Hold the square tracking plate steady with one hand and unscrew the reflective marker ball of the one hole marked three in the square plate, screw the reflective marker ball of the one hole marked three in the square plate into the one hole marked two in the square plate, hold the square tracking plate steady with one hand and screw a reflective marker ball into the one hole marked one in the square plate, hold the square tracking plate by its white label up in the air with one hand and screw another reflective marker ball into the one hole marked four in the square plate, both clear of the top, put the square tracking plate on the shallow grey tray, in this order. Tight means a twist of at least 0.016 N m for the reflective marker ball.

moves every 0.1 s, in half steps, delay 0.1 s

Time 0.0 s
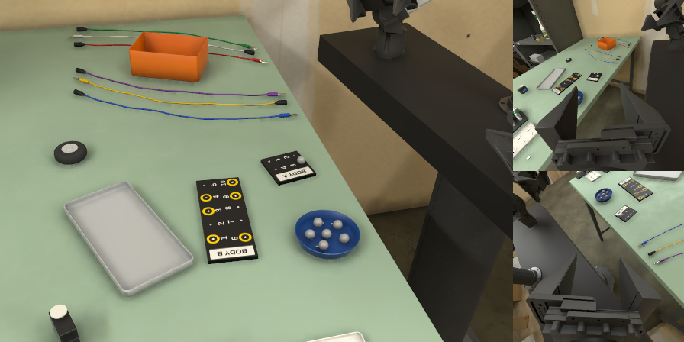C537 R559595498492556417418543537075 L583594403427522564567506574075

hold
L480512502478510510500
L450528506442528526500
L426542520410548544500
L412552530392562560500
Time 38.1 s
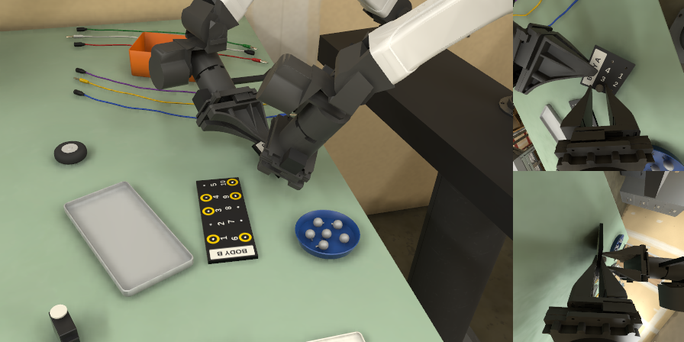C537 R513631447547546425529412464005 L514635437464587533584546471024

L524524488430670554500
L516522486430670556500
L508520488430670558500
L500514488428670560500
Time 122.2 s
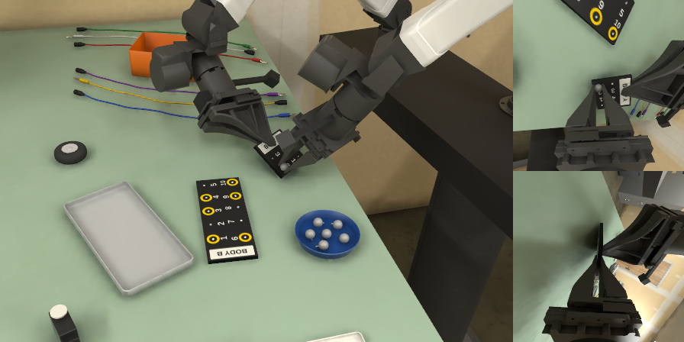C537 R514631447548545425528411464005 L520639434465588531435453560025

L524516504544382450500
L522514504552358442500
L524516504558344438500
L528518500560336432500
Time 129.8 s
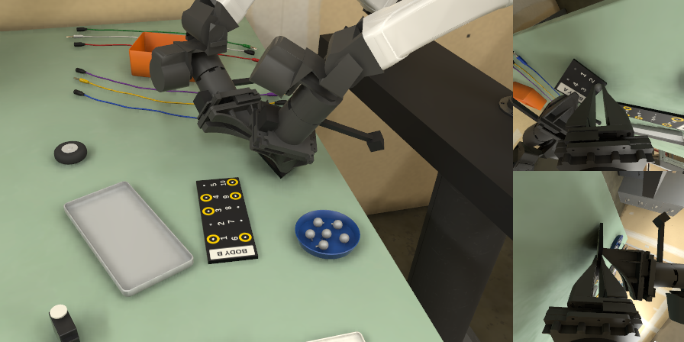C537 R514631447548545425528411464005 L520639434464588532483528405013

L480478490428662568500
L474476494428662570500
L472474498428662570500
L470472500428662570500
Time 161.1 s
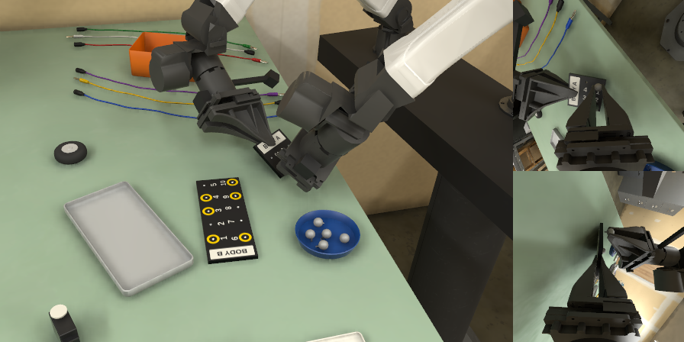C537 R514631447548545425528411464005 L527638443469581551580551468012

L504514502504498496500
hold
L508516500
L514522494500498490500
L520528490496496486500
L522528490
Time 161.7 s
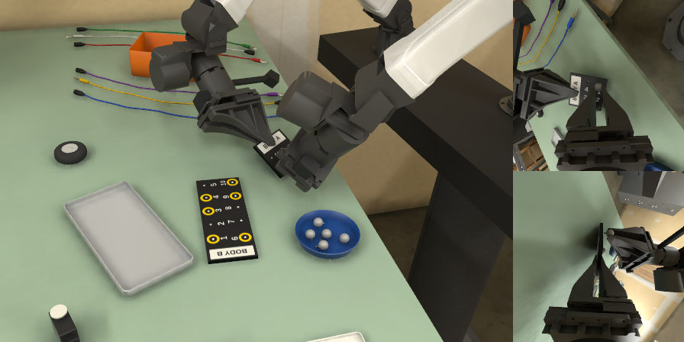C537 R514631447548545425528411464005 L527638443469580551580551468012

L522528490
hold
L516526490496496488500
hold
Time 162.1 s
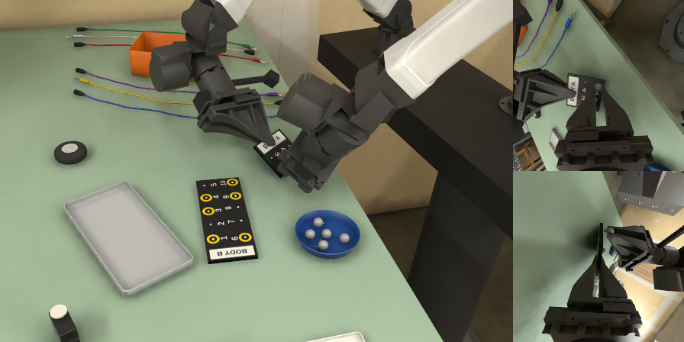C537 R514631447548545425528411464005 L528638443470581550581550468012

hold
L504520492496496496500
L496518494498496500500
L494518494
hold
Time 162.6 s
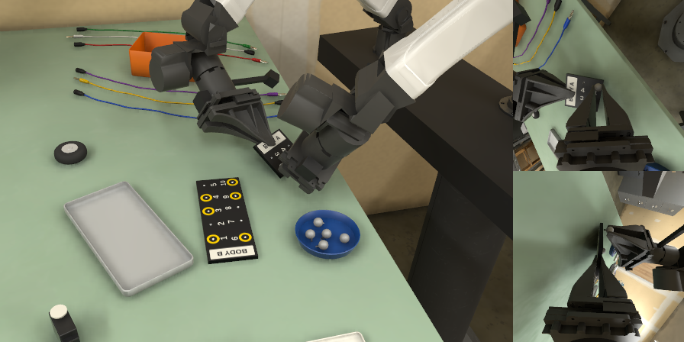C537 R514631447548545425528411464005 L528638443470581550581549468012

hold
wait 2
L494516500498498500500
L490514508
L488514510498500502500
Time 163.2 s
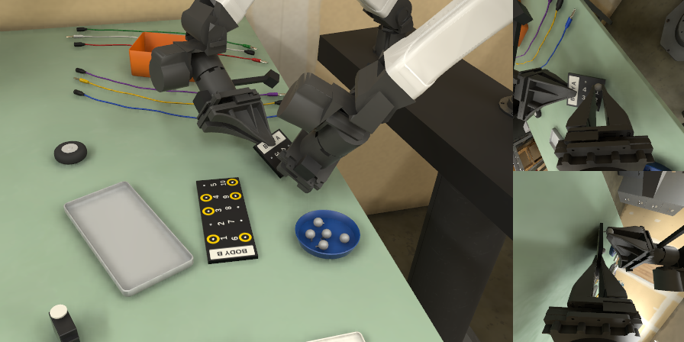C537 R514631447548545425528411464005 L527638444469581550580551468012

L490516508
L488514508
hold
hold
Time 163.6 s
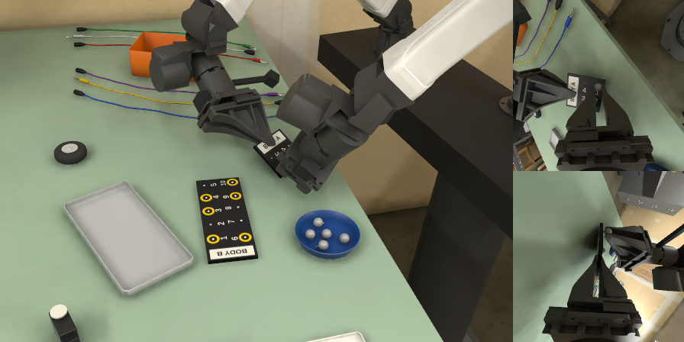C537 R514631447548545425527411464005 L527639444469581550580551468012

L512518498484536508500
L530524490468574514500
L538526484454614526500
L540524478446640534500
L538524472440656540500
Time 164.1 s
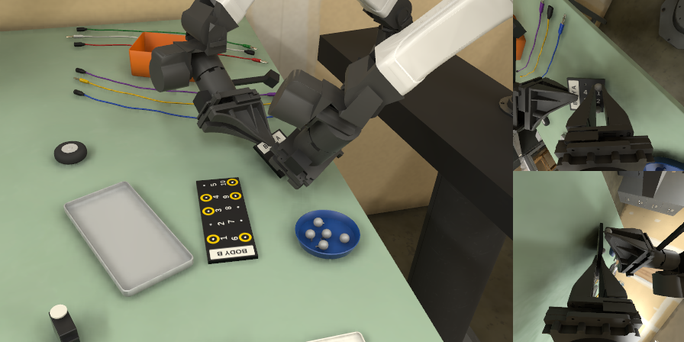C537 R514631447548545425527411464005 L527638444475584549563552443012

L532524468436664544500
L522522468434668546500
L510516468432668548500
L494498472430668556500
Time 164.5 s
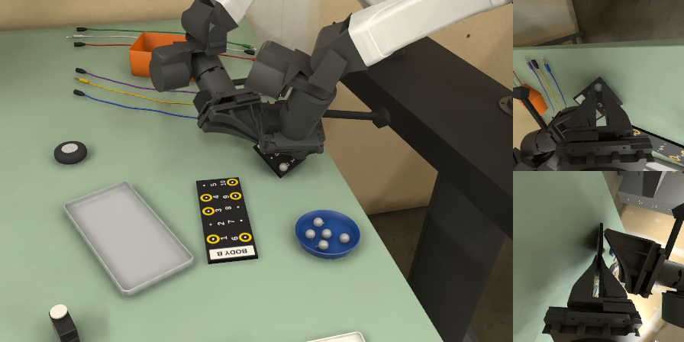C537 R514631447548545425527411464005 L528638444484591539496539408012

L478478478430666562500
L468476484430664566500
L458476490430662568500
L452474496430662572500
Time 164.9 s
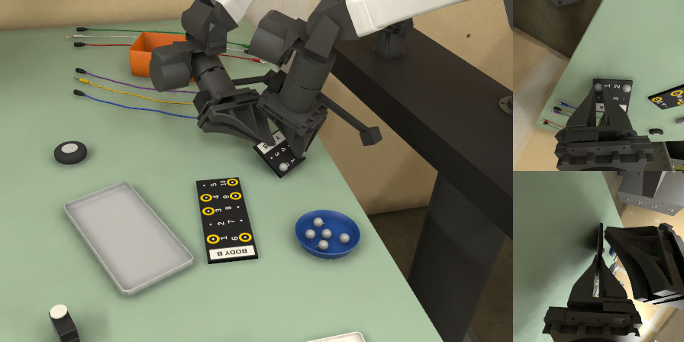C537 R514631447548545425527411464005 L528637443483596523427504431012

L448472504432660574500
L448468510432660574500
L448464516432660574500
L456460520434658572500
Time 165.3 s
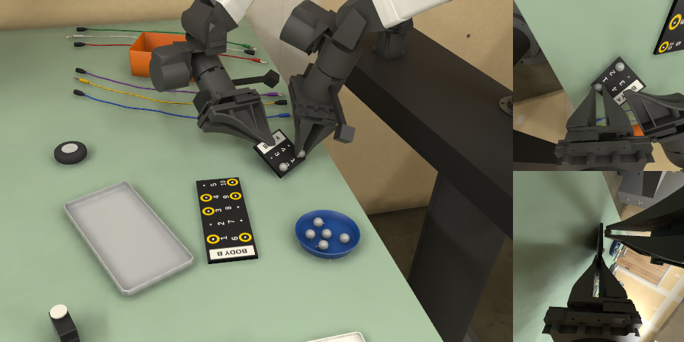C537 R514631447548545425527411464005 L527638443470595512405470500012

L464460518436648568500
L478470504450616552500
L490480490464580536500
L494482486
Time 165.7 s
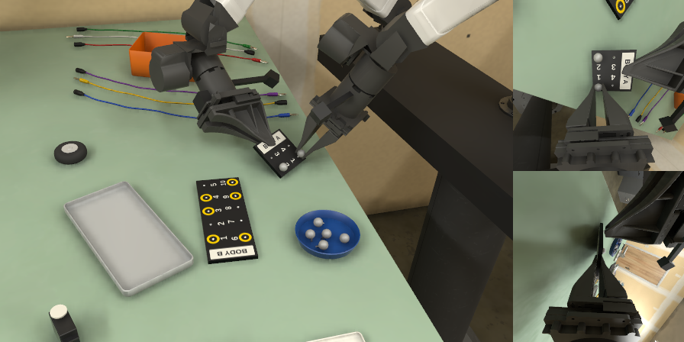C537 R514631447548545425527411464005 L527639443456589512434459563012

L494480488486526514500
hold
hold
L514504488512468484514
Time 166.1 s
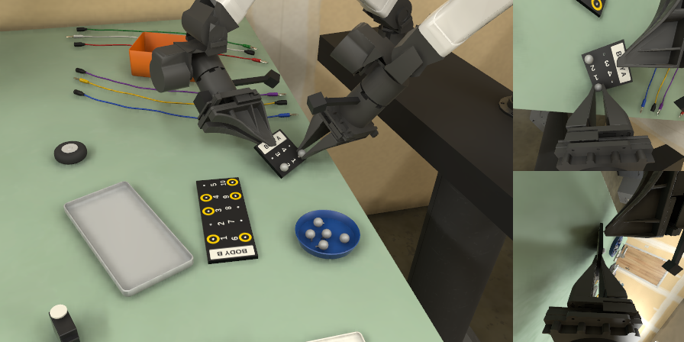C537 R514631447548545425527411464005 L527639443454588513447461575012

L530524488528430462500
L538526490544394448500
L538522498554368442500
L542522498560354438500
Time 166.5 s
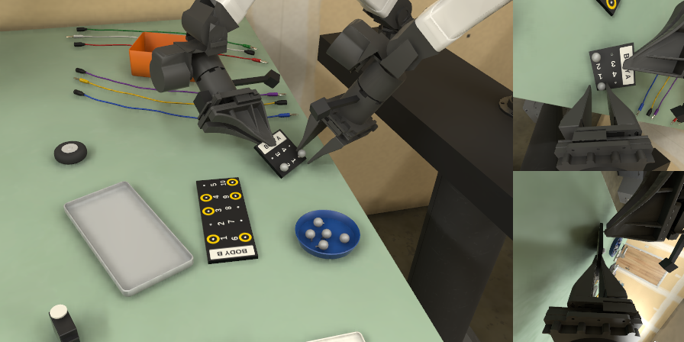C537 R514631447548545425527411464005 L527639443460591513427460554026

L546520496562346436500
L542516500562342436500
L534512506564340436500
L526508512564342440500
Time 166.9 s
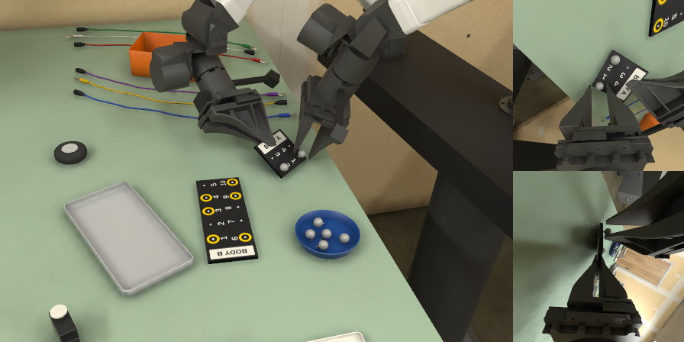C537 R514631447548545425527411464005 L528638443471594518405473486026

L518506516566342442500
L506504520568344446500
L490500526570344450500
L484488526570344454500
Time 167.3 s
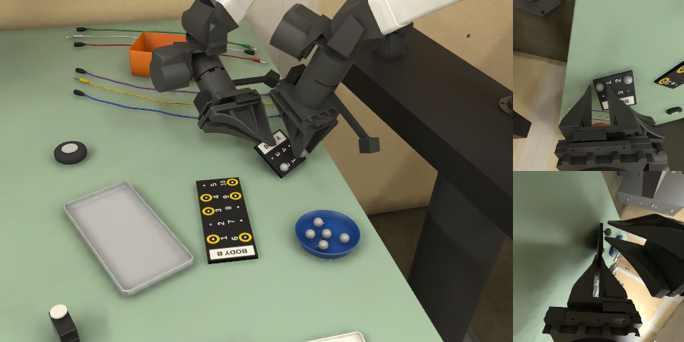C537 R514631447548545425527411464005 L528638443475593528435506424026

L478476526570344458500
L480476524570344458500
L486478518570344454500
L482470516568344454500
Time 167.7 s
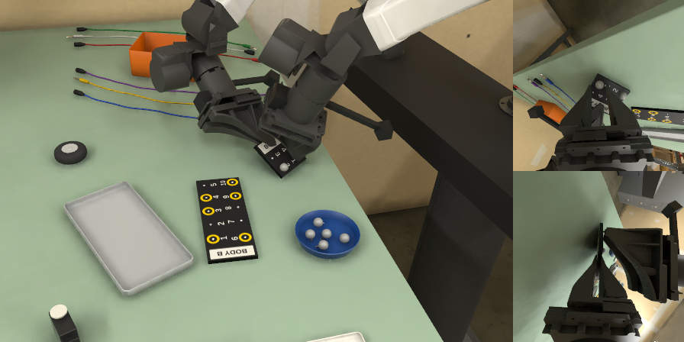C537 R514631447548545425527411464005 L527639443471589535503537407026

L468462514566344458500
L462462508564340460500
L464468502560338458500
L472474502558344456500
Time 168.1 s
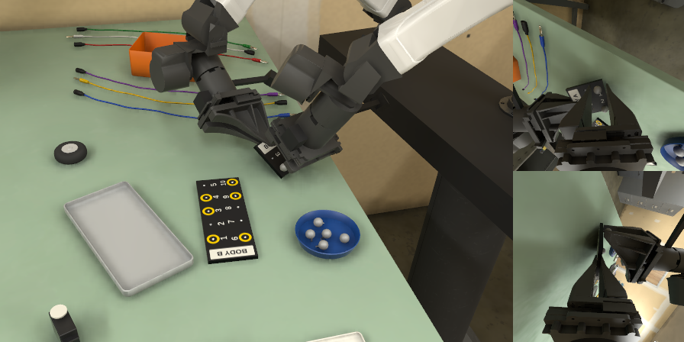C537 R514631447548545425527411464005 L528639444467587535568548444026

L476480504552354458497
L486482504540386466500
L492486506526420478497
L494490508514452488500
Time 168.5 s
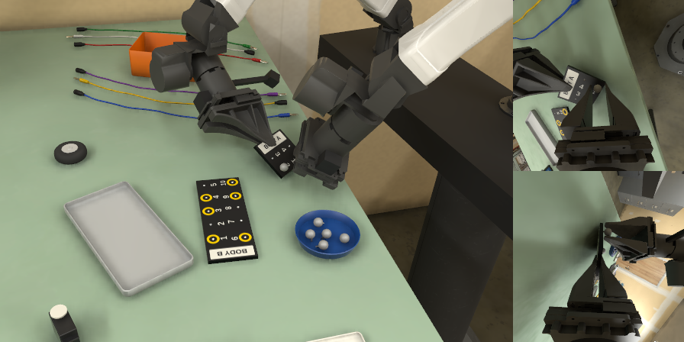C537 R514631447548545425527411464005 L528640444466588532594535504020

L494496504506478496497
L504502498490522506500
L518510492476568516497
L524512488460610530500
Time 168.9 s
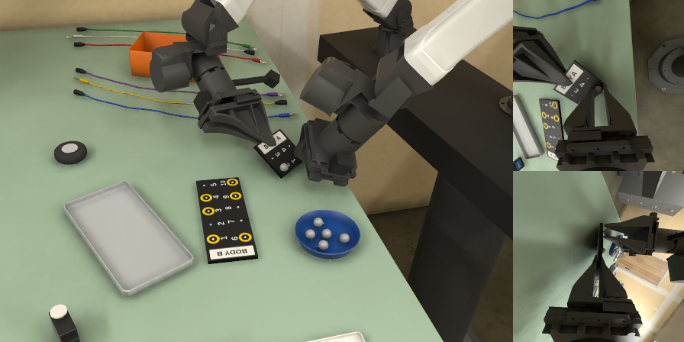C537 R514631447548545425527411464005 L528640445465588532594532514014

L528514488448640538497
L526520488440660544500
L524522486434670548500
L520520484430674552497
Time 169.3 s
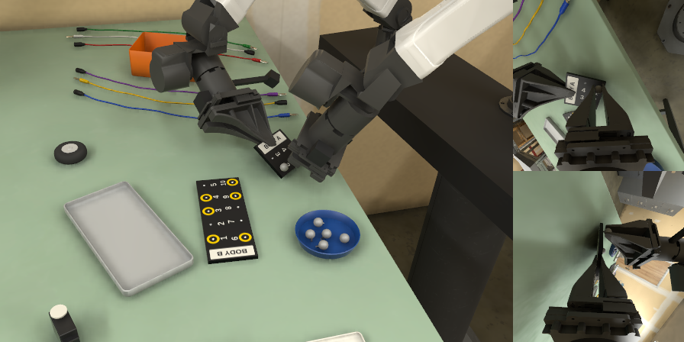C537 R514631447548545425527411464005 L528639444466588532577546456013

L514520480430674554500
L506518478428674554500
L500514480428672554500
L490496482428670560500
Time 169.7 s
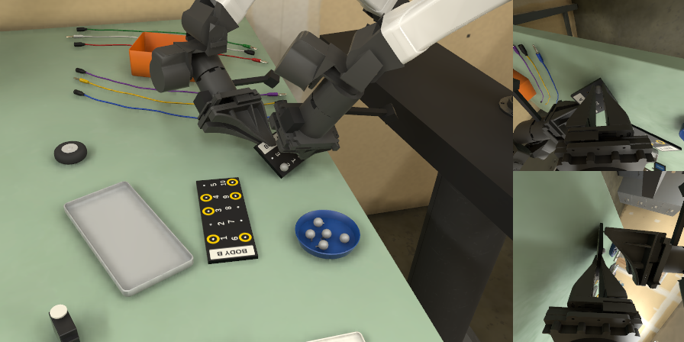C537 R514631447548545425527411464005 L528639444465588531511537408013

L480478488428670564500
L476476492428670568500
L472478496428670570500
L470476500430670570500
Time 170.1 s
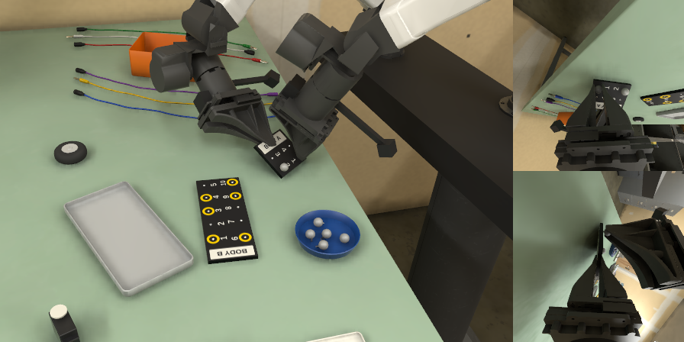C537 R514631447548545425527411464005 L528639443466589531437503422013

L468476506430668572500
L470474510430670572500
L470472516432670572500
L474472518432666568500
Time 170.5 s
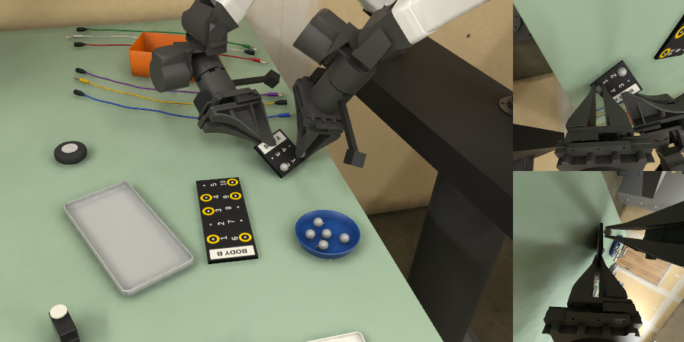C537 R514631447548545425527411464005 L528639443465589530406466489013

L480474520438656564500
L488480512454624550500
L494484506470586534500
L496484502
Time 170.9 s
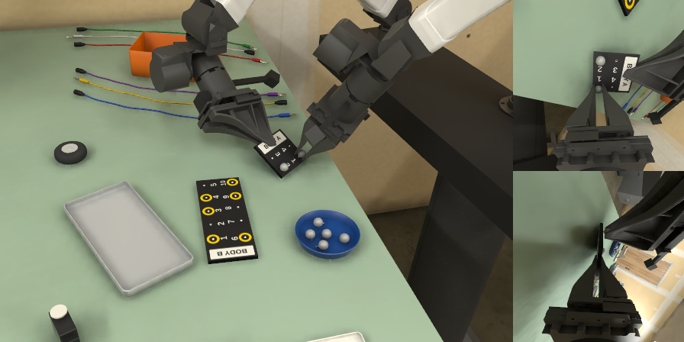C537 R514631447548545425527411464005 L527639443465588530431453556013

L498484504494530514500
hold
hold
L514502506516468484513
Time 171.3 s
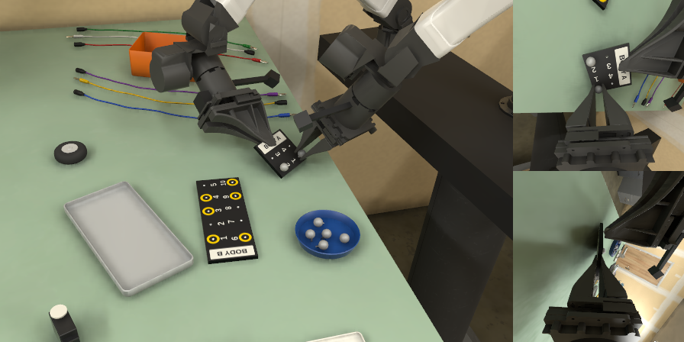C537 R514631447548545425527411464005 L527639443464588530443454568013

L526516506530426462500
L532518504544384448500
L528514504552356440500
L526514504558340436500
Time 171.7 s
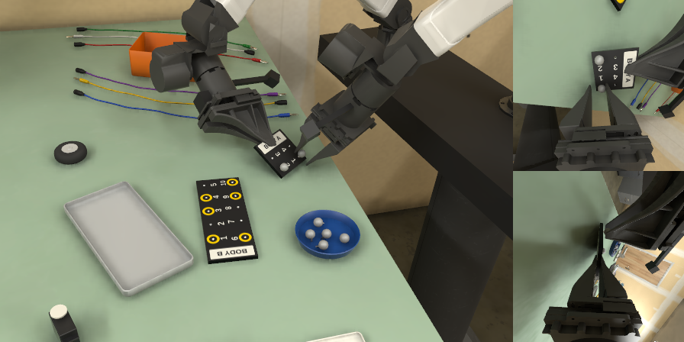C537 R514631447548545425527411464005 L528639443466589531418456537026

L530516500560332432500
L528514502562328430500
L524512504564328430500
L518510506564326432500
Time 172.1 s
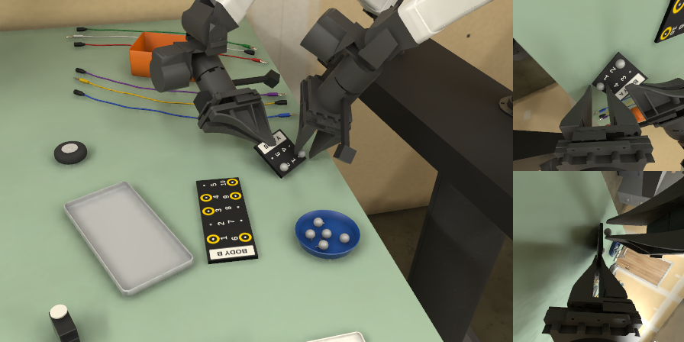C537 R514631447548545425527411464005 L528639443466589531408475470026

L514506512564328432500
L508506516566330434500
L502502520568330434500
L494496520570332438500
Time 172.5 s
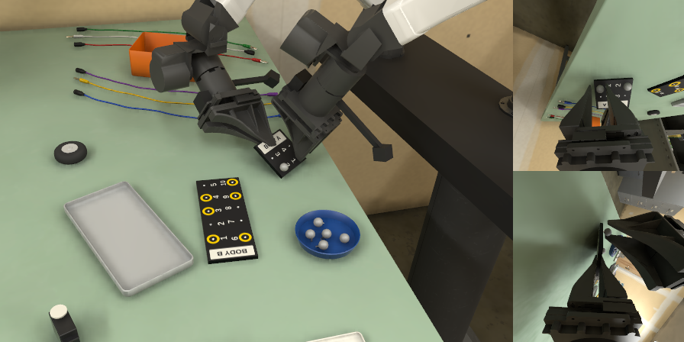C537 R514631447548545425527411464005 L529638443466589531453513412026

L486486520572332442500
L480480518574332444500
L480480516576334444500
L482478512576334444500
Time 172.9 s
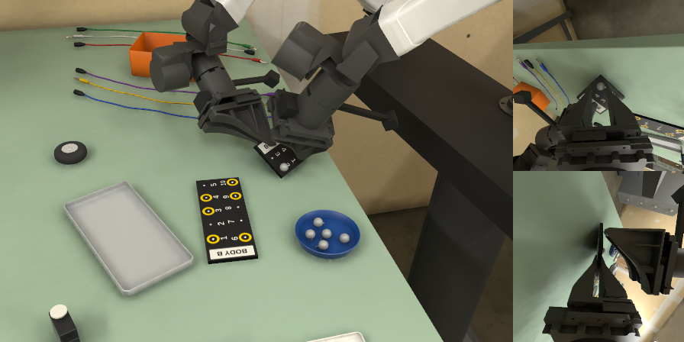C537 R514631447548545425527411464005 L527638444465588532530543415026

L476470508576334446500
L470462508572336450500
L470464504568346454497
L480474506552380466500
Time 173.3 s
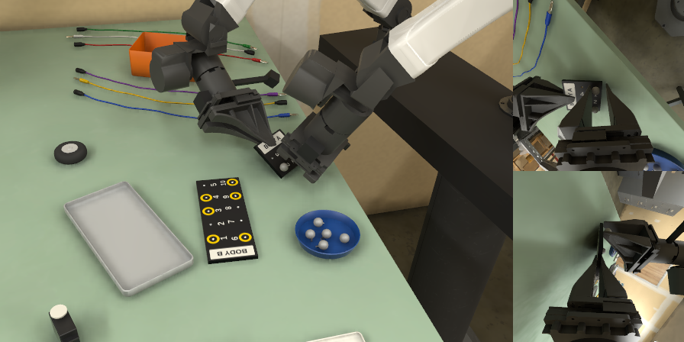C537 R514631447548545425527411464005 L528640444466589531586543473026

L492484508534416476500
L496492508518450486497
L496498506508478494500
L506502502492522508497
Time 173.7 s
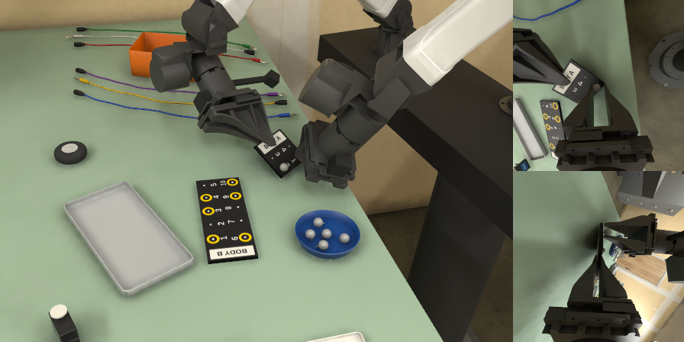C537 R514631447548545425527411464005 L528640444467589532594530516020

L516506496476568518500
L522510490462610530497
L526512490450642540500
L528518490440660544497
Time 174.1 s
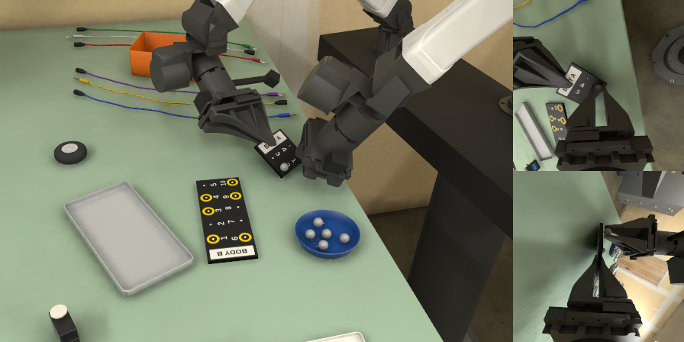C537 R514631447548545425527411464005 L528639444465589531592539491014

L526520490434670548500
L520520486432674550500
L514520482430676552500
L510518480430674554500
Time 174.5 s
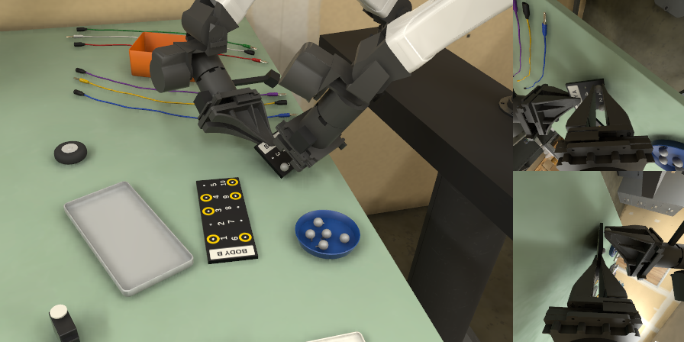C537 R514631447548545425527411464005 L528639444466589531540544420013

L502514480430674554500
L492496484428670560500
L482478488428668564500
L478478490428668566500
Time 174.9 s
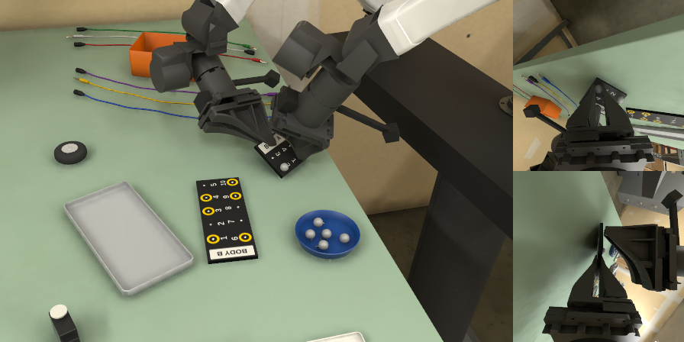C537 R514631447548545425527411464005 L528639443465588531471521407013

L476478494428668568500
L472478498430668570500
L472476504430670570500
L472474508430670570500
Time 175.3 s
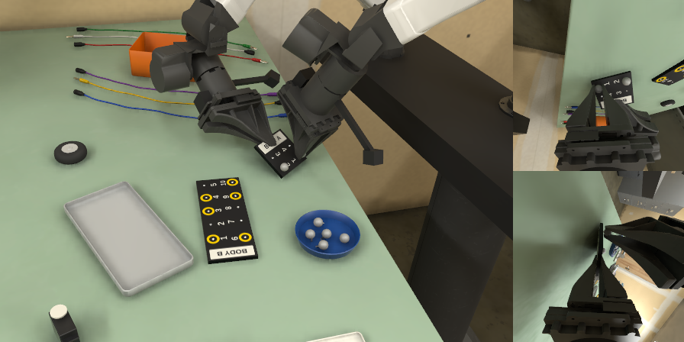C537 R514631447548545425527411464005 L528639443465588531414483451013

L472474512430670570500
L476474516432666570500
L480476516438654564500
L488480510454622550500
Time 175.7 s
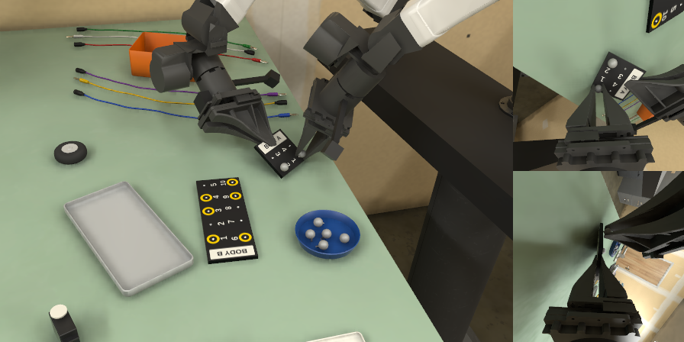C537 R514631447548545425527411464005 L527639443465589531414457528013

L494486502470586534500
hold
L496486502
hold
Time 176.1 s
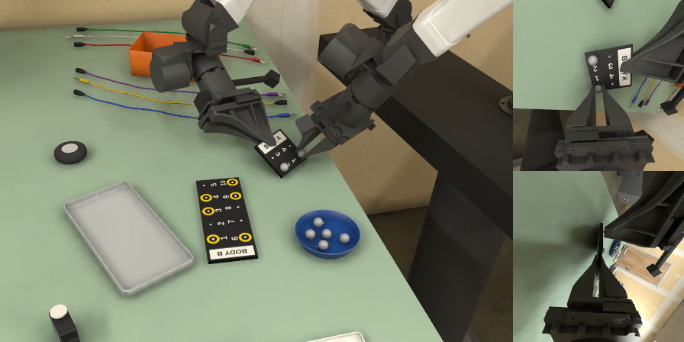C537 R514631447548545425527411464005 L527639443465589531440454566013

hold
L512502504516466486513
L524514504530424466500
L532518504544382450500
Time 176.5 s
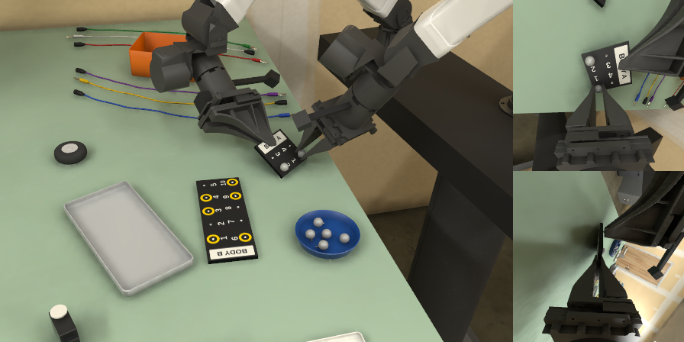C537 R514631447548545425527411464005 L528640443466589531437454562026

L530514504552354440500
L526514504558338436500
L526514500560330432500
L526514500562328430500
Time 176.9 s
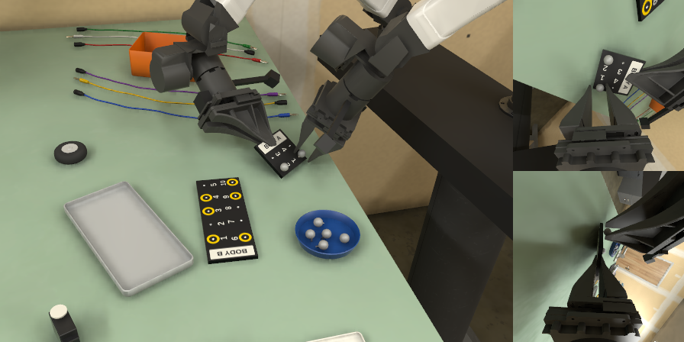C537 R514631447548545425527411464005 L528639444466589531408461509026

L524512502564326430500
L518510504564326430500
L514508510566328432500
L510506516566330434500
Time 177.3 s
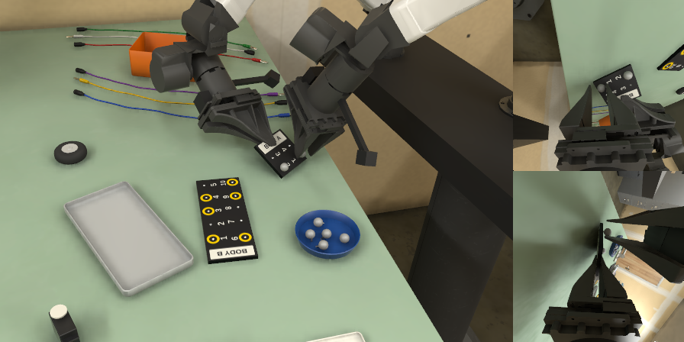C537 R514631447548545425527411464005 L529639443466589531431499428026

L504502520568332434500
L494492520570332438500
L484482520572332442500
L478478520574332444500
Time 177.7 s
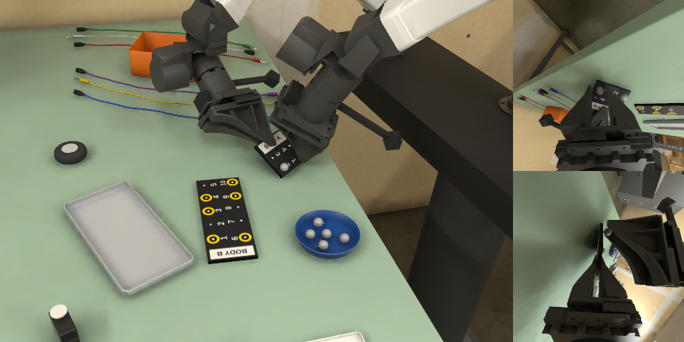C537 R514631447548545425527411464005 L529638443466589532491530405026

L476478518574334444500
L480480512576334444500
L476472510576334446500
L472466506574336450500
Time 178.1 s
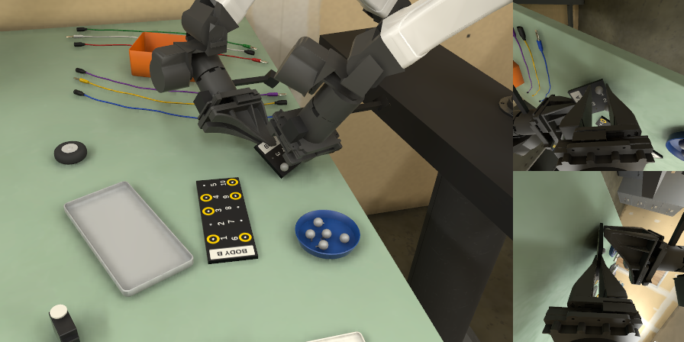C537 R514631447548545425527411464005 L528640444466589531564546439026

L472468502568346454497
L482474504552378464500
L492484506534416476500
L496492508520448486497
